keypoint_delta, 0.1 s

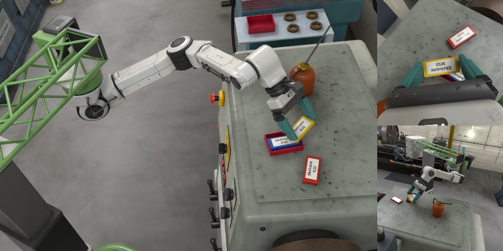R 231 877 725, 47 77 -43, -68 0 -73, 89. Camera 943, -9 75 65, 99 11 0

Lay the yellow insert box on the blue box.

R498501505488501466471500498
